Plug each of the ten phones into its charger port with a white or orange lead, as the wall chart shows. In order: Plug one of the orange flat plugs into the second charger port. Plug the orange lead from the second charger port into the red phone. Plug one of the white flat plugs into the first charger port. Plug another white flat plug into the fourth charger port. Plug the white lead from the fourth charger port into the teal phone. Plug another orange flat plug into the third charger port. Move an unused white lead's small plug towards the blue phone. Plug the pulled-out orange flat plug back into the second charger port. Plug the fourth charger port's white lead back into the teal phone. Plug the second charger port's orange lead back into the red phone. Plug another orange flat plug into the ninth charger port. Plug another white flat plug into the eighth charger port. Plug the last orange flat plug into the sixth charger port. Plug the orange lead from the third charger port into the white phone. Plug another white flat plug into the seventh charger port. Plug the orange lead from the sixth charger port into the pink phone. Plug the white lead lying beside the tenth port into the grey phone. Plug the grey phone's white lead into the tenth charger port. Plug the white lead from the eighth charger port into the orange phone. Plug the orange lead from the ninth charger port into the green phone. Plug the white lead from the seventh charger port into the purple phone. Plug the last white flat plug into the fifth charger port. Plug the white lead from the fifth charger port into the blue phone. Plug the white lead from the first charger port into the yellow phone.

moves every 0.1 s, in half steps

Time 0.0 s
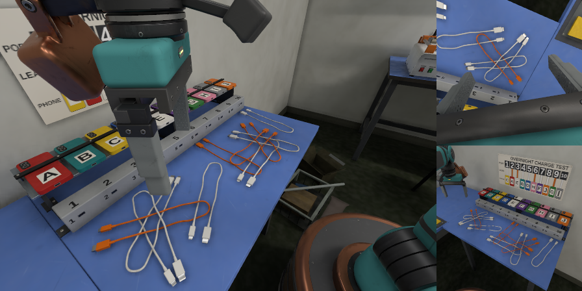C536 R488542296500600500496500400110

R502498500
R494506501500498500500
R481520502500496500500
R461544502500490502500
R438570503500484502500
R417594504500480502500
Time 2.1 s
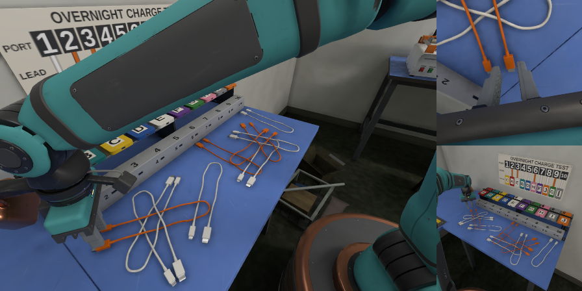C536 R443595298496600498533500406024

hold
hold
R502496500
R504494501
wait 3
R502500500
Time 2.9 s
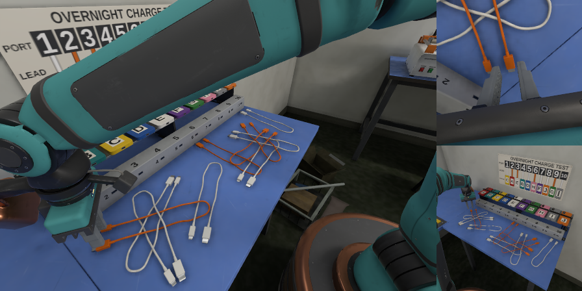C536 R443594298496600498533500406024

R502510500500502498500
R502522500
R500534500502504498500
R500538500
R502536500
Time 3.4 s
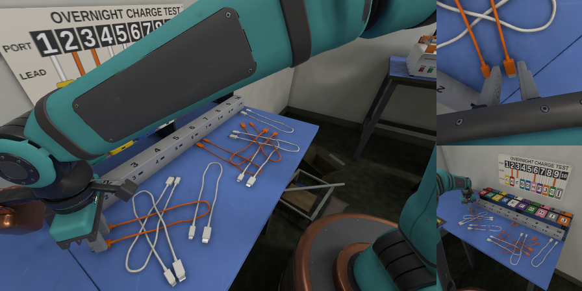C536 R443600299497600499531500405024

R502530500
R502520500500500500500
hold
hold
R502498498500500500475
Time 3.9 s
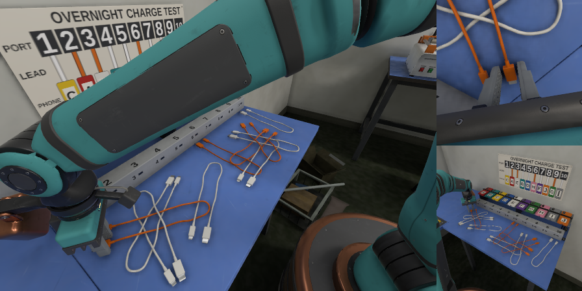C536 R443603299497600500531500405024

hold
hold
hold
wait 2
R502480500
R502458502500502500500
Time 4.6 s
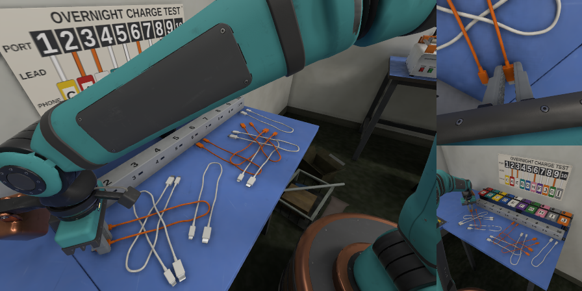C536 R443602298497600500531500405015

R504424511500514502500
R505404524499530504500
R512414546499558506500
R516440565498584508500
R521464580500602510500
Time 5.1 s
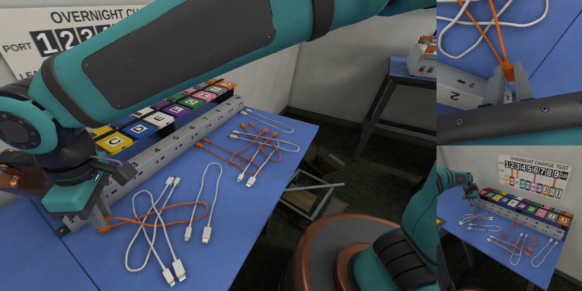C536 R445588305494600500501500400015

R522482585502610511500
R523498581504604511500
R519516570504590509500
R509538551505562505500
R497554534
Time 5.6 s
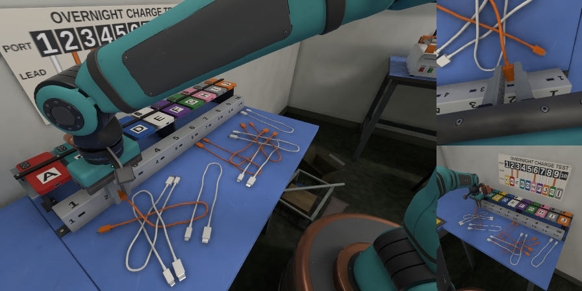C536 R448590319490599506445500417015

R484550525
R477534521
R482514518
hold
hold
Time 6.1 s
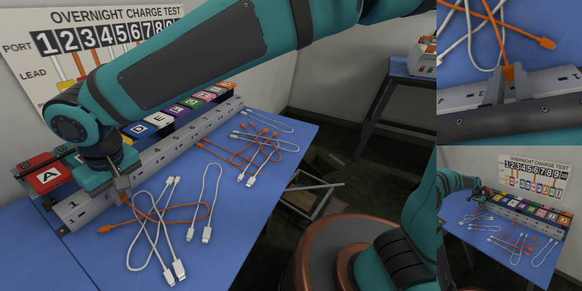C536 R445596322490599507442500419015

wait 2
R500498500
R498498502500502502500
R493498505
R490498506
R488496508
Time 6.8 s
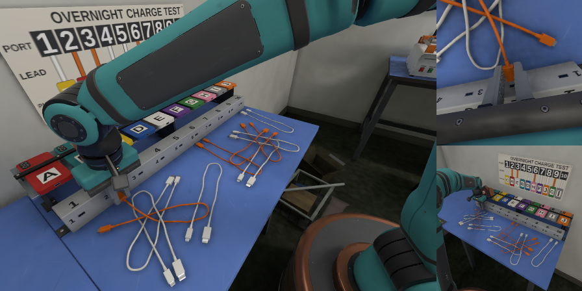C536 R443596323490599507441500419015

R488496508
R488496510
R488498510
R485498511
R486498509
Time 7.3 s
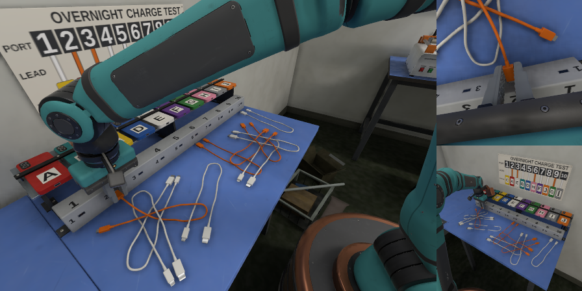C536 R442596324491599507441500419015

hold
hold
hold
R497498503502500502510
R498498502502500502506
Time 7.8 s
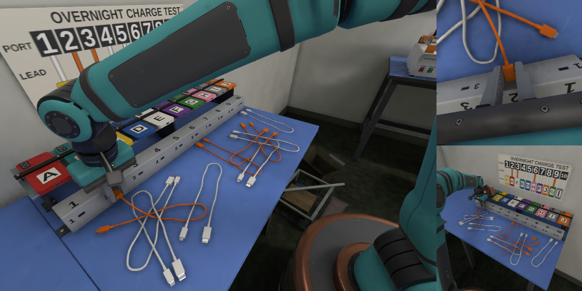C536 R440596325490599507441500419025

R500498500
R505494495
R507478495
R505464495500496502500
R503456486503476507500
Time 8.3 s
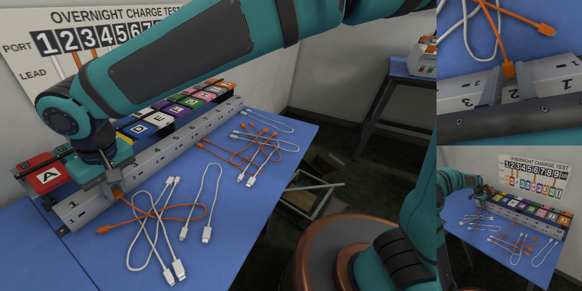C536 R441593324489599507442500419021

R503460476507454514500
R502472462509428523500
R505486452510412529500
R504498444507402532500
R505504442505400534500
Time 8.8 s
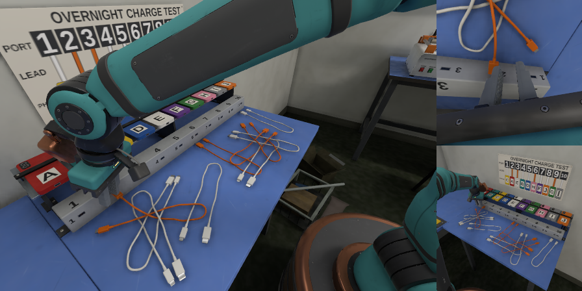C536 R441590317472596503487499401021

R506508446499408533500
R507508452498420528500
R505516466495442521500
R505520477497462514500
R503516488
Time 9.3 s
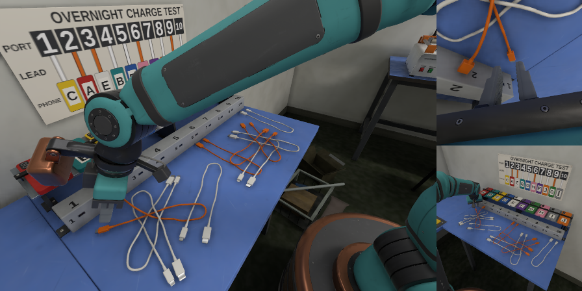C536 R442593309460591487531500405021

R502510492497490503500
hold
hold
R502498500
hold
R502500500
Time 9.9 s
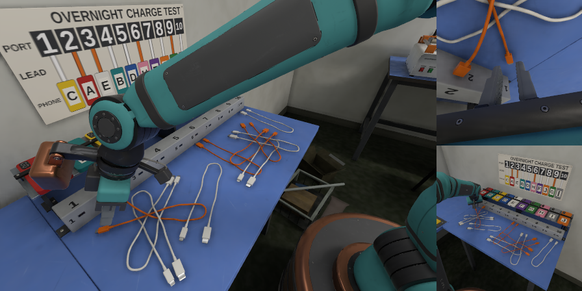C536 R442594309460590485534499406021

R498510498503502497500
R495522495503504495500
R490532492506504493500
R488538491503504495500
R487536493
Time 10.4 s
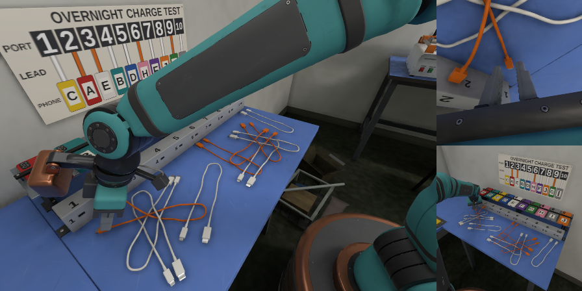C536 R441598308462592487532500405021

R491532496500502498500
R495520497
hold
hold
R500498500500500500479
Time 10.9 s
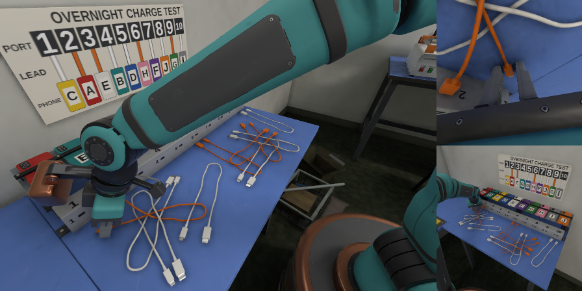C536 R439603307463592488531500405021

hold
hold
hold
hold
hold
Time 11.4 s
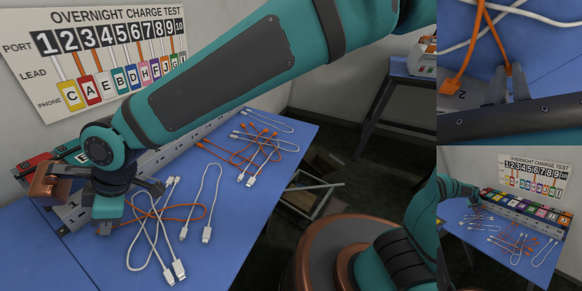C536 R439603307463592488531500405011

R502478500
R500456500502504500500
R489424504502524500500
R478406507503548503500
R467404511503572503500
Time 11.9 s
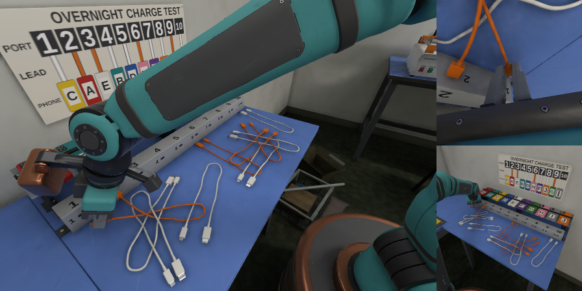C536 R438594308462592492523500403011

R461412512505586503500
R458422513506596501500
R456426515508604502500
R458440515508596502500
R462462516508578502500
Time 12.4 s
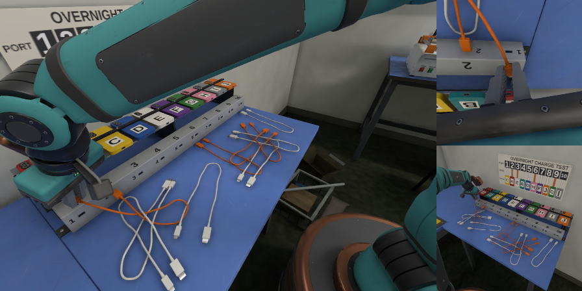C536 R430580310464592517463503407011

R465486519506554501500
R465500521
R471504520
R480502514
R492500508
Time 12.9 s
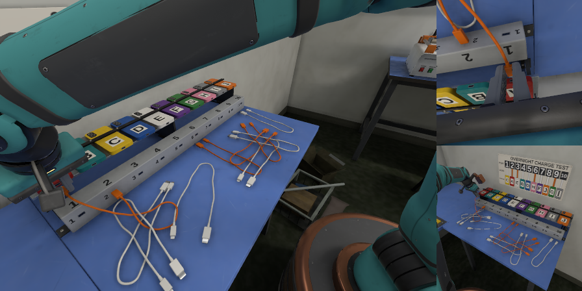C536 R423579314469591528443505418011

hold
hold
hold
R500498502498502500500
R497496503
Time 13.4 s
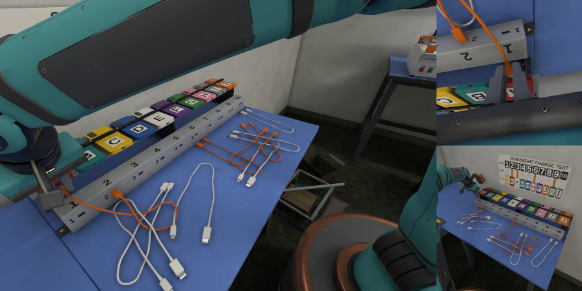C536 R423579314469591528443505418011

R494496507496504499500
R492496508
R490496510
R488496510
R488496510
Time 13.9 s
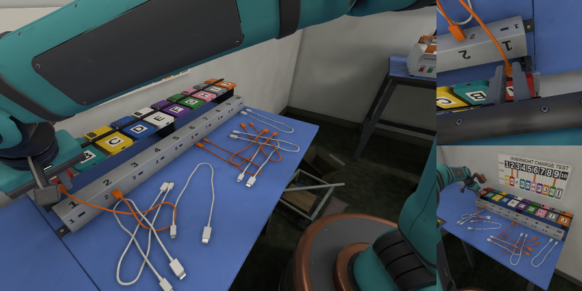C536 R422579315471592526441504419011

R485496511
R485496513
R485498511
R500498500500500500500
R502500500502500502500
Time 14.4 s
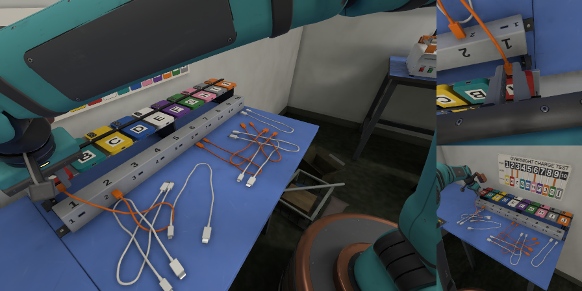C536 R421578315472593526441505419011

hold
hold
hold
hold
hold
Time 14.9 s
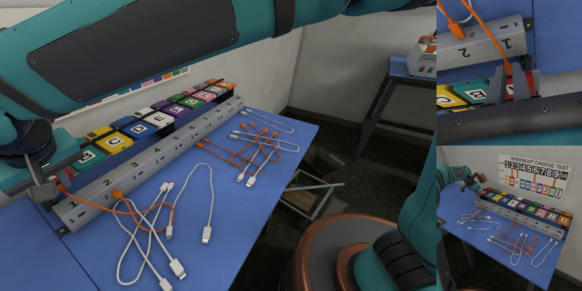C536 R421578315471592526441505419011

R502500502502500502500
R506500499501500504500
R511500494
hold
R510496494
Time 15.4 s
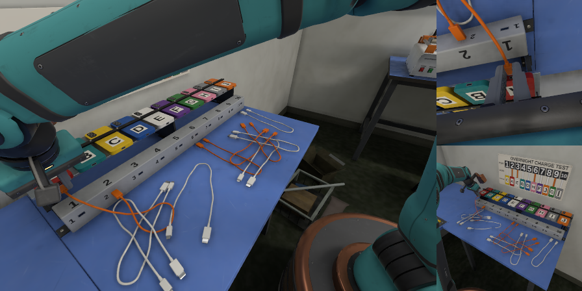C536 R422579315470591527441504419011

hold
hold
hold
R502498500
hold
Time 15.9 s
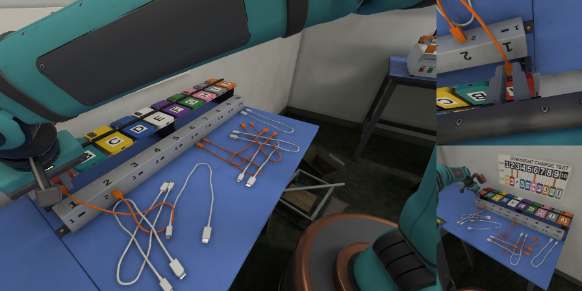C536 R422579315469591527441504419011

R502498500502500502500
R502498500504498509500
R502496498507498514500
R502496498509498516500
R502496498507498514500
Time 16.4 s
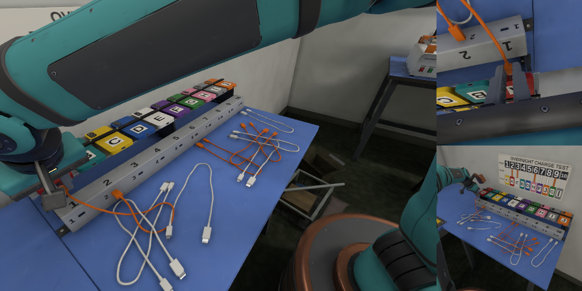C536 R423579315465589529442503419011

R500496498
hold
hold
hold
hold
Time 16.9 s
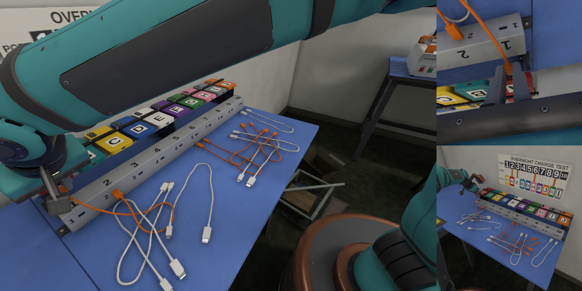C536 R422578314461587530442503419011

R500496502
R497496505500500502500
R494496507
R492498508
R490498508
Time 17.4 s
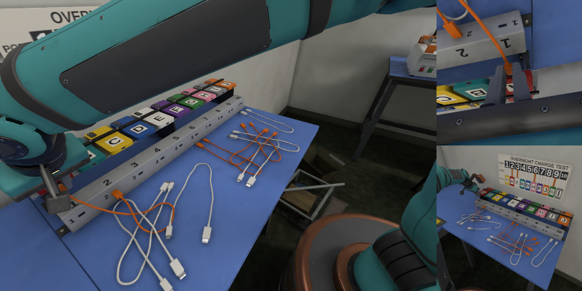C536 R421578315460587530442502419011

R490498508
R490498510
R488498510
R488498510502500502500
hold
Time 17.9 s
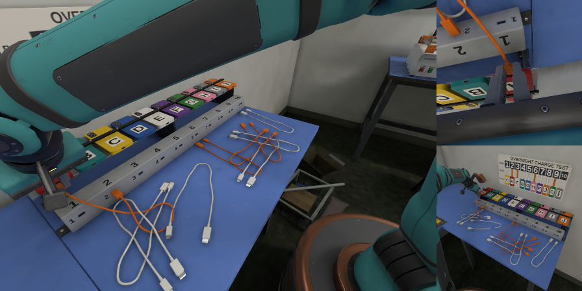C536 R420578316461587530442502419011

hold
hold
R497498503502500502510
R500498502502500502505
R502498500
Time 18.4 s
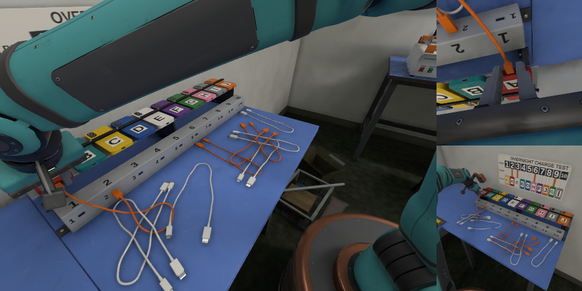C536 R419578317461587530442502419017

R507494497
R507476495500498500500
R509462496500494500509
R519460488498472500500
R535468481498448498500
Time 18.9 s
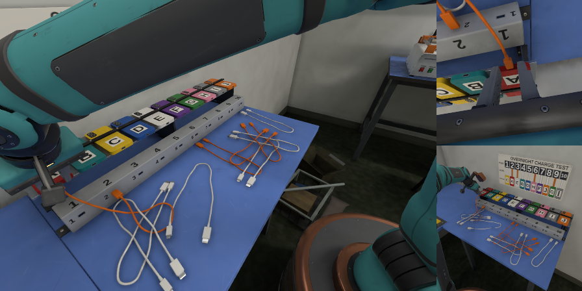C536 R420575316459587529445502417025

R549486472498424498500
R556502467499412496500
R561512464497406495500
R564518463497402495500
R568520462497400495500
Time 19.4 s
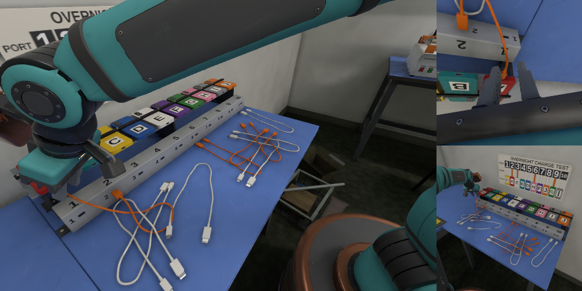C536 R430575310454588504495502400025

R572522463499396496500
R574522461499394496500
R580524461499390494500
R583524459499388494500
R587526460501386494500
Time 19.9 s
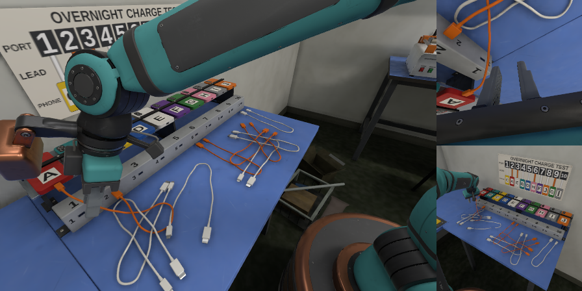C536 R444580303464590476560502420025

R588526462501384494500
R590526463503382495500
R591526467503382495500
R591526469505382495500
R590526471505384495500
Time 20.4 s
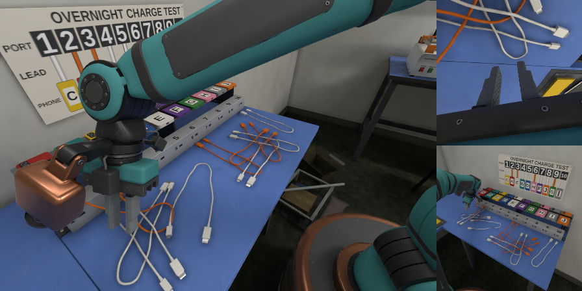C536 R460585296492592461599502483025

R590526471505384497500
R588526474505386497500
R581526477504396499500
R567526482504410499500
R550528487504434499500
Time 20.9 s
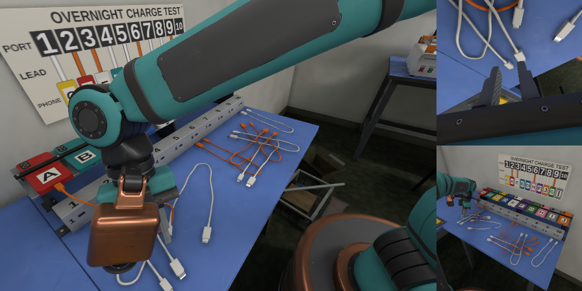C536 R476590291518593468586501552025

R532528493502456498500
R519522496
hold
hold
hold
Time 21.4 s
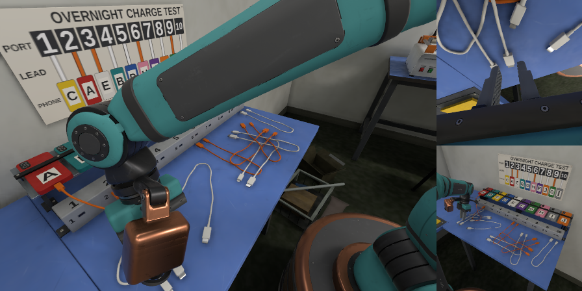C536 R480594290524593473574500567025

hold
R505510497503500503500
R508522493507502504500
R510534490507502506500
R511540488507502506500
R511538488
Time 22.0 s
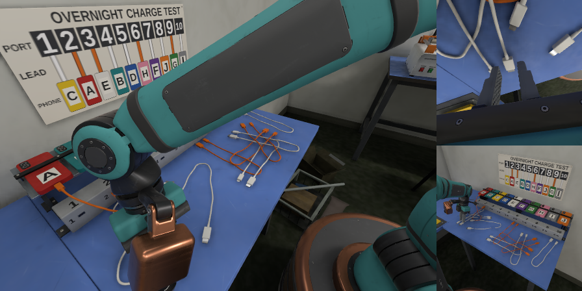C536 R481598289522595476575499566025

R508532490
R508522493
hold
hold
R502498500500500500475
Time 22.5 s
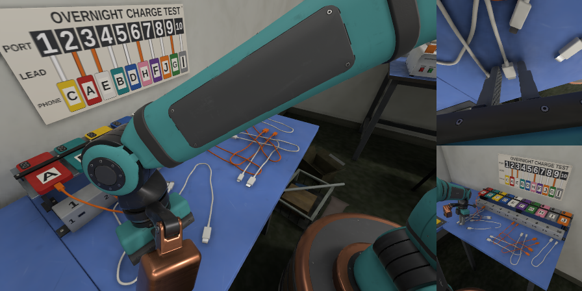C536 R482603288521595477575500566025

hold
hold
hold
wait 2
R502480500
R500462500500504500500
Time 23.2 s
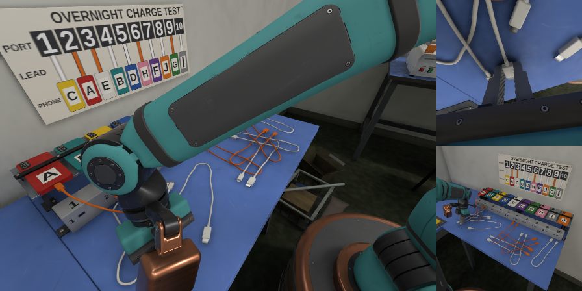C536 R482602288521595477575499566015

R489440502500520500500
R475430503500542500500
R458438505498570500500
R443452506498590500500
R435466508498604500500
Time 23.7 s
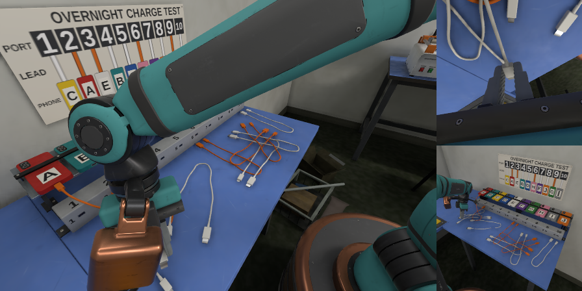C536 R475592289512595471593499536015

R430474511498610502500
R428476513498612502500
R429478515497612503500
R429478515497614503500
R429478517497614503500
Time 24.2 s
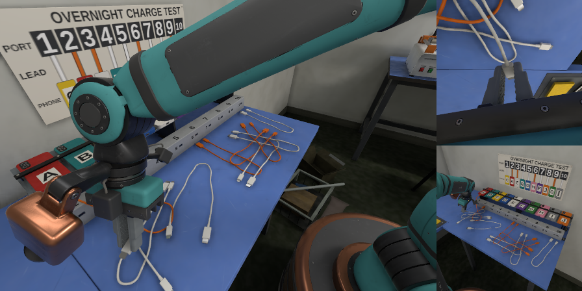C536 R462588291490595469593499464015

R428478519497614503500
R428478519497614503500
R428478521499614504500
R430476521499614504500
R432476522501614504500
